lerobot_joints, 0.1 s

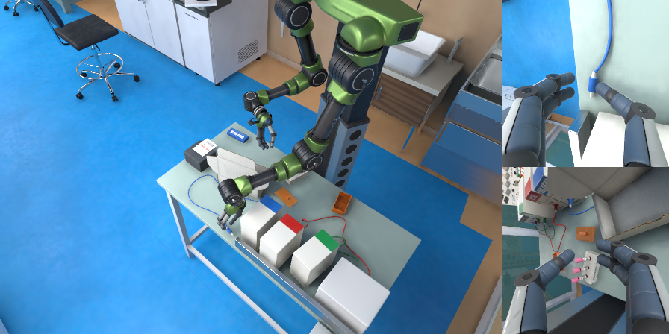R joints -2 -30 115 86 -97 63, 263 -1 1044, 11 76 -64, 38 -63 -67, 30, tips 0 -24 145, 12 23 147, -12 23 146. L joints 4 12 77 6 -106 13, 556 249 912, 37 7 -93, -89 -27 -38, 28, tips 0 23 145, 12 -22 146, -12 -22 146. Torso joints 808. Base. Camera 738 993 2206, -23 -60 -77, -93 37 0
{"right_j1.pos": -1.8, "right_j2.pos": -29.9, "right_j3.pos": 115.2, "right_j4.pos": 86.0, "right_j5.pos": -97.0, "right_j6.pos": 63.5, "right_grip.pos": 24, "right_thumb_x.pos": 0.0, "right_thumb_y.pos": -23.7, "right_thumb_z.pos": 145.2, "right_index_x.pos": 11.5, "right_index_y.pos": 23.1, "right_index_z.pos": 146.7, "right_middle_x.pos": -11.5, "right_middle_y.pos": 23.2, "right_middle_z.pos": 146.4, "left_j1.pos": 3.9, "left_j2.pos": 12.0, "left_j3.pos": 76.7, "left_j4.pos": 5.9, "left_j5.pos": -105.7, "left_j6.pos": 12.6, "left_grip.pos": 23, "left_thumb_x.pos": 0.0, "left_thumb_y.pos": 23.3, "left_thumb_z.pos": 145.5, "left_index_x.pos": 11.5, "left_index_y.pos": -22.5, "left_index_z.pos": 146.4, "left_middle_x.pos": -11.5, "left_middle_y.pos": -22.2, "left_middle_z.pos": 146.5, "t1.pos": 807.8, "forward.pos": 0.0, "left.pos": 0.0, "turn_left.pos": 0.0}

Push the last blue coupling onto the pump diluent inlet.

{"right_j1.pos": -1.8, "right_j2.pos": -29.9, "right_j3.pos": 115.2, "right_j4.pos": 86.0, "right_j5.pos": -97.1, "right_j6.pos": 63.5, "right_grip.pos": 24, "right_thumb_x.pos": 0.0, "right_thumb_y.pos": -24.0, "right_thumb_z.pos": 145.3, "right_index_x.pos": 11.5, "right_index_y.pos": 22.6, "right_index_z.pos": 146.2, "right_middle_x.pos": -11.5, "right_middle_y.pos": 23.5, "right_middle_z.pos": 146.3, "left_j1.pos": 4.1, "left_j2.pos": 18.0, "left_j3.pos": 66.6, "left_j4.pos": 6.1, "left_j5.pos": -109.4, "left_j6.pos": 12.8, "left_grip.pos": 9, "left_thumb_x.pos": 0.0, "left_thumb_y.pos": 16.0, "left_thumb_z.pos": 143.0, "left_index_x.pos": 11.5, "left_index_y.pos": -17.2, "left_index_z.pos": 145.4, "left_middle_x.pos": -11.5, "left_middle_y.pos": -17.0, "left_middle_z.pos": 145.5, "t1.pos": 807.8, "forward.pos": 0.1, "left.pos": 0.2, "turn_left.pos": 0.0}
